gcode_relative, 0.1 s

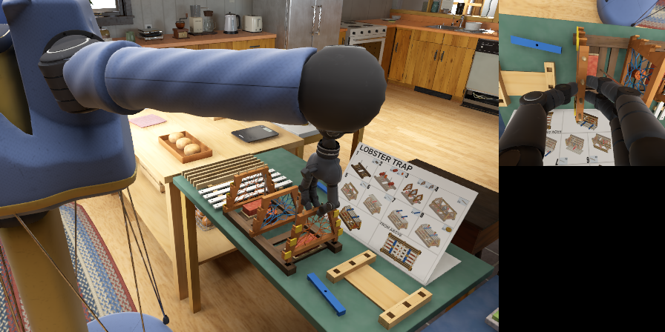R 645 -347 970, -2 7 -100, -19 98 8, 8, tips 0 -17 176, 15 14 177, -15 14 177. Camera 96 -1127 1575, 35 82 -45, 92 -39 1

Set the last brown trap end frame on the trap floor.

G91 G1 X-0.3 Y-0.2 Z-2.9 A0.0 B0.0 C0.0 S0.0
